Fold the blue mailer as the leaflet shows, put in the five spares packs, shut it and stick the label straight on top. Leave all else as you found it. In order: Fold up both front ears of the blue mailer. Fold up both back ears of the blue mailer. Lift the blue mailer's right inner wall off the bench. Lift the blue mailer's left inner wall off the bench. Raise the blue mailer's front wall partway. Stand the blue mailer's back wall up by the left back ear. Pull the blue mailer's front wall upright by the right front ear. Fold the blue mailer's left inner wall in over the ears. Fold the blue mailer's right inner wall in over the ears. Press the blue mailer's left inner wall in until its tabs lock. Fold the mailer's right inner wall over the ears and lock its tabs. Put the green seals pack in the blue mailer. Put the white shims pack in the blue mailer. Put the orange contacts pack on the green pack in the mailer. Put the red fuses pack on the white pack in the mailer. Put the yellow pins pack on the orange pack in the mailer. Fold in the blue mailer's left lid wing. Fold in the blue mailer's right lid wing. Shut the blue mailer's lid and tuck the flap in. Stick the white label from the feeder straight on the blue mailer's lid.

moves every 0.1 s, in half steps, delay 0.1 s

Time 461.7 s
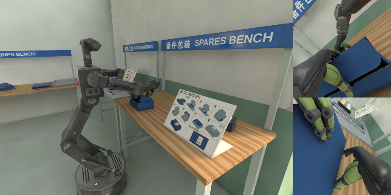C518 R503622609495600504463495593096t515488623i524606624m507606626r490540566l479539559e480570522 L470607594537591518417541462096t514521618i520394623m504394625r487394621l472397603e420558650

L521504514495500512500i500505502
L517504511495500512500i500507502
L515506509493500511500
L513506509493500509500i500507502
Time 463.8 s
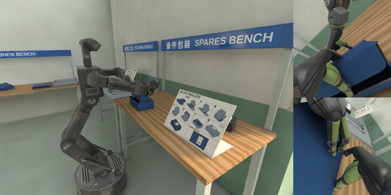C518 R503621609496600504463495593096t514490624i523605625m507606626r490540566l479539559e479570523 L478608597514599505410515458096t513520618i520398625m504393625r487394621l472397603e417555654

Li501507502
Rt504497499i504503499
Rt503497499 Li501506502
hold
Rt502497499 Lt501493504r500502500l500501501
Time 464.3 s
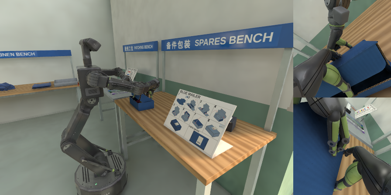C518 R503622609495600504463495593096t515489623i523606624m507606626r490540566l479539559e479570522 L478609597514599505410515459096t514521618i520396625m504393625r487394621l472397603e417555654

Rt500497499 L496520502497498512500t501484507i501507502m500503500r500507500l500503502
Rt500497499 L496518502497498508500t501484507i500505502
Rt500498499i505502499 L494518501499498506500t501486505r500502501
Rt504498500 Lt501491503i500506502m500504501r500504501
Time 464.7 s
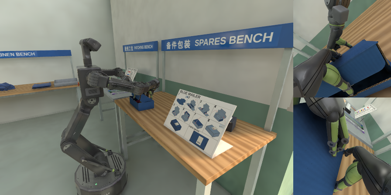C518 R503622609495600504463495593096t514486622i523606624m507606626r490540566l479539559e479570522 L478610597515599506411516458096t515510624i521394624m504393625r487396621l473401605e417556654

Rt499500500 L494514499499500506500
Rt503500500 L492514499t500495501r500503501
Rt504500500 L492514499497498506500
Rt502501501 L492512499497498506500
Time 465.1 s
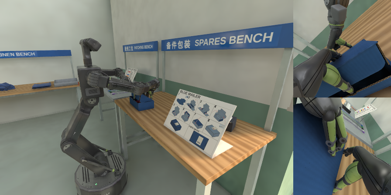C518 R503622609495600504463495593096t516486622i525606624m507606626r490540566l479539559e480570522 L477610597516598507411518459096t515510624i521395624m504393625r487397621l473401605e417556654

Rt503502501 L490510499
Rt502502501i502500500 L492508499499500506500t499495502r501502500
Rt500502501i501499500
Ri500498500
